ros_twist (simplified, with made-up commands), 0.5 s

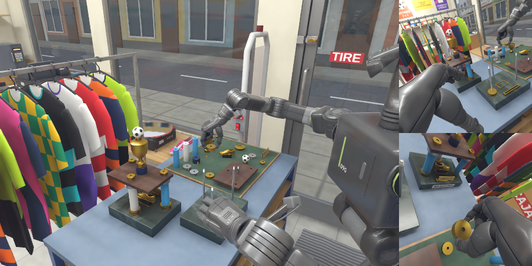R 482 -322 1099, 0 0 -100, 100 9 0, 21, tips 15 22 124, 14 72 125, 6 45 63, -10 43 56, -22 42 51. L 475 173 1138, -10 -56 -82, -64 67 -38, 96, tips 15 12 123, 21 -106 124, 4 -106 125, -13 -107 122, -28 -104 102. Base. Camera 563 691 1606, -3 -91 -40, -100 3 0

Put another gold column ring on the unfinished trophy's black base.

right_twist: {linear: {x: 0.051, y: 0.228, z: 0.041}, angular: {x: 0.00, y: 0.01, z: 0.12}}
right_gripper: {position: 0.005}
right_thumb: {thumb_x: 0.000, thumb_y: 0.000, thumb_z: 0.000}
right_index: {index_x: 0.000, index_y: 0.000, index_z: 0.000}
right_middle: {middle_x: 0.000, middle_y: 0.000, middle_z: 0.000}
right_ring: {ring_x: 0.000, ring_y: 0.000, ring_z: 0.000}
right_little: {little_x: 0.000, little_y: 0.000, little_z: 0.000}
left_twist: {linear: {x: 0.001, y: 0.001, z: 0.000}, angular: {x: 0.00, y: 0.00, z: 0.00}}
left_gripper: {position: 0.096}
left_thumb: {thumb_x: 0.000, thumb_y: 0.000, thumb_z: 0.000}
left_index: {index_x: 0.000, index_y: 0.000, index_z: 0.000}
left_middle: {middle_x: 0.000, middle_y: 0.000, middle_z: 0.000}
left_ring: {ring_x: 0.000, ring_y: 0.000, ring_z: 0.000}
left_little: {little_x: 0.000, little_y: 0.000, little_z: 0.000}
cmd_vel: {linear: {x: 0.000, y: 0.000}, angular: {z: 0.000}}
